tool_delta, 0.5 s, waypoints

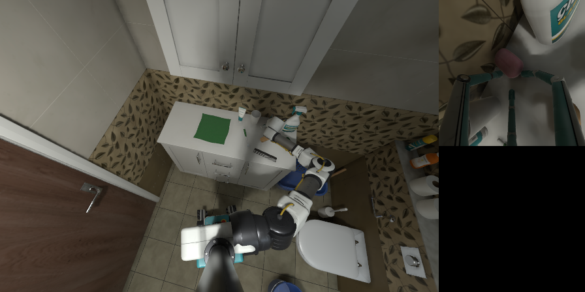R 385 1075 738, 14 82 56, -19 58 -80, 49, tips 0 -31 200, 26 15 199, -27 15 199. Base. Head -7 63. Camera 1946, 0 89 45, 100 1 0

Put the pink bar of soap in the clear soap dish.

R514508485507500500520t500488500i511506500m490506500 B500500500
